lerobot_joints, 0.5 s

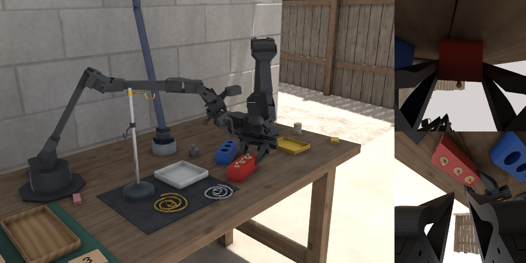R joints 62 33 61 1 53 -8, 349 79 154, 24 48 -84, -93 37 -5, 18. L joints 34 12 138 -55 -34 30, 349 164 31, 32 -76 -56, 92 39 0, 52. Camera 1274 -670 570, -79 52 -32, 56 83 -3
{"right_j1.pos": 61.9, "right_j2.pos": 32.5, "right_j3.pos": 61.4, "right_j4.pos": 1.3, "right_j5.pos": 53.4, "right_j6.pos": -7.9, "right_grip.pos": 28, "left_j1.pos": 34.0, "left_j2.pos": 11.9, "left_j3.pos": 138.1, "left_j4.pos": -55.3, "left_j5.pos": -33.5, "left_j6.pos": 30.0, "left_grip.pos": 79}

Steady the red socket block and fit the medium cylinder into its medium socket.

{"right_j1.pos": 62.1, "right_j2.pos": 30.0, "right_j3.pos": 63.5, "right_j4.pos": 1.2, "right_j5.pos": 53.9, "right_j6.pos": -7.8, "right_grip.pos": 27, "left_j1.pos": 37.9, "left_j2.pos": 7.1, "left_j3.pos": 146.0, "left_j4.pos": -19.0, "left_j5.pos": -29.2, "left_j6.pos": 9.8, "left_grip.pos": 73}
